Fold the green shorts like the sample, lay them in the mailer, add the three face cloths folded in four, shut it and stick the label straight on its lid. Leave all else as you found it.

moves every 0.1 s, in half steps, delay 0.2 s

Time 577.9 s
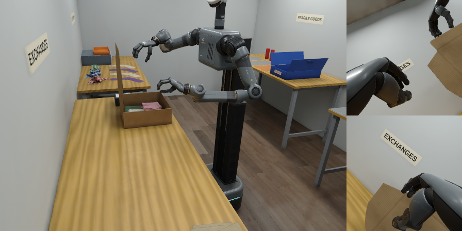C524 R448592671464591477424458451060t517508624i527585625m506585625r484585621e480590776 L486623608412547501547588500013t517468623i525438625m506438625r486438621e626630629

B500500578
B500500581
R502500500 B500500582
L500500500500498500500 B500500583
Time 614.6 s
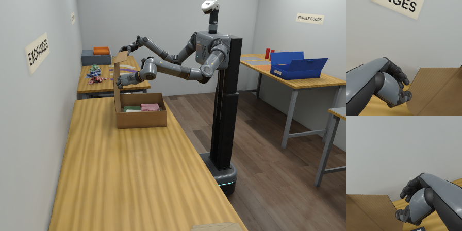C524 R397613801484556419402497517028t517524624i526569625m506569624r485570621e508631837 L424620632463557574590502544013t517468623i525438625m506438625r486437621e546607642

R487510487t500501500i500499500m500499500r500499500 L480502506t500502500i500498500m500498500r500498500
R475518472 L461500512t500507500i501494500m500494500r499494500
R471520467r500499500 L451500513t500506500
R471520469 L453502510
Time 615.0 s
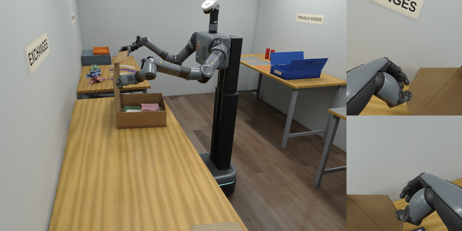C524 R395614799484556419402497517027t517525624i525568625m506569624r485569621e506631835 L421620633463556574590503543016t517469623i525437625m506437625r486436621e542606643

R473520470 L455500510
R477516472502502500500 L459500512
R486510483 L477500508
R495504494500500500500
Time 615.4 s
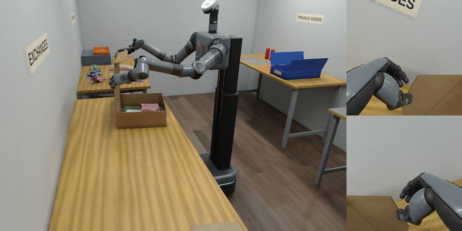C524 R389619792484557419402498517026t517525624i525568625m506568624r485568621e503630831 L411620636463557574590502543026t517474623i525432625m506432625r485431621e531600649

R502500500 L502500498
L502498498
hold
hold
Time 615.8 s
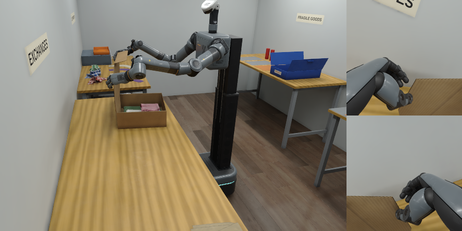C524 R387620791484557419402498518026t517525624i525568625m506568624r485568621e502630830 L409620636463557574590502543026t517474623i525432625m506432625r485431621e530600650

hold
hold
R500500502
hold
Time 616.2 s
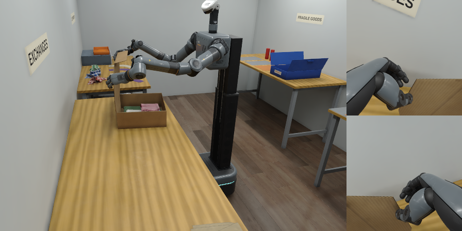C524 R387620791484557419402498518026t517525624i525568625m506568624r485568621e502630830 L409620636463557574590502543026t517474623i525432625m506432625r485431621e530600650

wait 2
R503500484 L496500518
R507500465 L493500537
R508500457 L494500545
R508500457 L494500543
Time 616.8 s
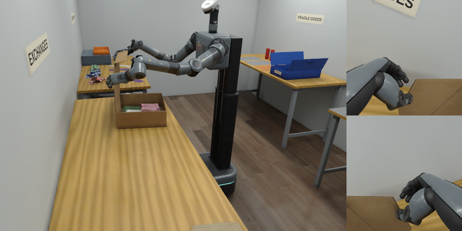C524 R388620788484557419402498518026t517525624i525568625m506568624r485568621e502631829 L408620639463557573590502543026t517474623i525432625m506432625r485431621e531602650

R508498459500502500500 L492500543
R508500461500504500500 L492500541
R504500474500512500500 L492502527500490500500
R499500488498522500500 L495502511500478500500
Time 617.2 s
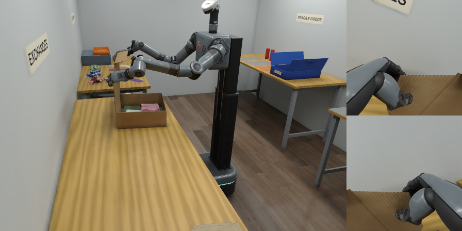C524 R389620779483557420402498519026t517525624i525568625m506568624r485568621e503633825 L407620648463557573590503544026t517474623i525432625m506432625r485431621e533606651

R497500492498526500500 L496500504502472500500
R497498492500526500500 L497498506502474500500e520516494
R504498496500524500500 L503500506500476500500
R510500499498520500500 L508502503500478500500
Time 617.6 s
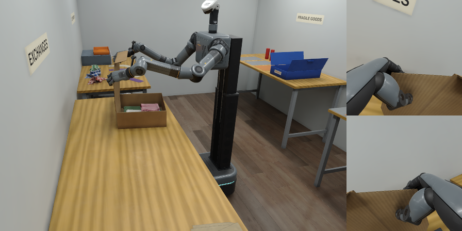C524 R389620776471557423406498534026t517525624i525568625m506568624r485568621e505636820 L405620651452557567582502557026t517474623i525432625m506432625r485431621e537610649

R512500501498520500500 L511500505502480502500
R512500501500520500500 L513498505502482502500
R514500499500520500500 L512502503500480500500
R514500499500518500500 L512502503500480500500
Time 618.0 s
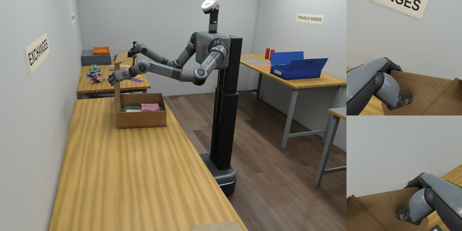C524 R390620777458556429413498550026t517525624i525568625m506568624r485568621e509640815 L407620651441556558571502570026t517474623i525432625m506432625r485431621e541615650

R512500499500518500500 L511502507500482500500
R512500497500518500500 L511502507500482500500
R512502497500518500500t501501499e511506489 L511502507500482500500
R512502495500518500500e508504497 L511502507500482500500i500501500
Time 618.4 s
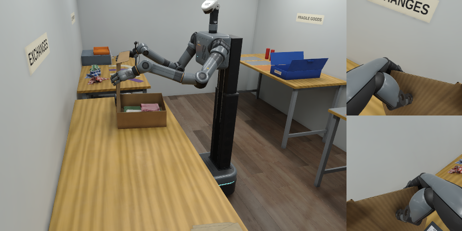C524 R393620777448556435421498562027t516525624i525568625m506568624r485568621e512642810 L409620652434556549561502580026t517474623i525431625m506432625r485431621e543621653

R512500495500518500500e506504497 L511502509502482500500
R511500493498518500500t501502500e506504495 L511502509502482500500
R511500493498518500500t501503500i500498500e504502496 L509502509500482500500
R513502491500518500500t502507499i500496499m500498499e502502496 L509502511500482500500i500502499r500501499
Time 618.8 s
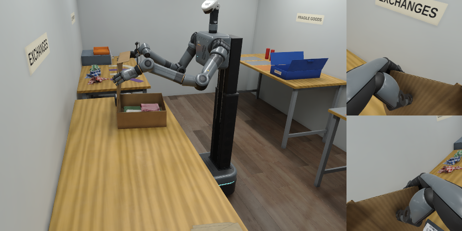C524 R395620777440556443430498572028t516524623i525568625m506568624r485569621e514643809 L412620652427556540549501587027t516475623i526431625m506432625r485431621e544625656

R513502491500520500500t503508499i500495499r500498499e500500496 L509502513500482502500r500502499
R511502491500520500500t503506499i500497499e497498494 L509502511500480502500
R511500491500518500500i500499500e495498494 L509502511500480500500
R509500491498518500500t503504499r500499500e495498494 L507502511500482500500
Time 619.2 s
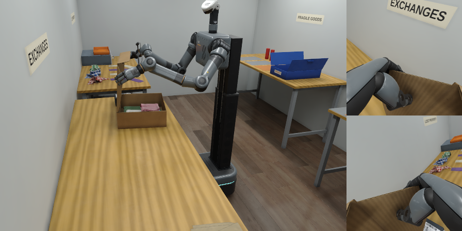C524 R398620776432556452441499581024t515526623i525566624m506567624r485570621e514643809 L414620654422555530537501593026t516475623i525432624m506432625r485431621e544629660

R505500493t502503500m500500501e496498496 L503502510r500503500
R501500494500504500500t502502500m500501501 L501502506t501499501i500501501
Rt502501500r500499500
Ri500501500 Lt501498500
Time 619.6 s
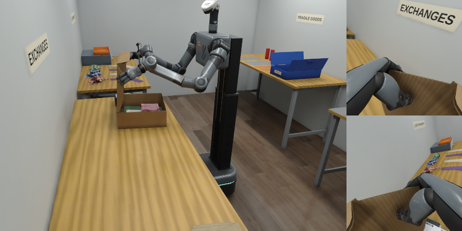C524 R399620776428555458449499586024t515527623i525567624m506567624r485570621e513643808 L415620654419555522527501596026t516475623i525432624m506432625r485431621e544630662

Rt502500500r500499500
R500500496t502499500m500501500 L498502504
R505502493r500499500e501500506 L505502510
R513502491t502501500i500499500e501500512 L511504513t502498500
R517502488t501504500i500497500m500499500r500498499e505502508 L514504517i500501499
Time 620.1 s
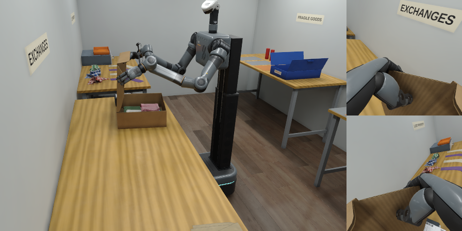C524 R400620775428556458449499586026t516525623i525568624m506568624r485571621e513643809 L416620655419555522527501596026t516474624i525432625m506432625r486432621e544631662

R519502488t501507499i500496499m500498499r500497499e506504501 L512502519
R517502484t501505499e504502502 L510502519
R514500483i500499500m500498500r500500501e499498506 L510502521t500501500i500499500
R514500481t500499500e498498502 L508500523t499501500
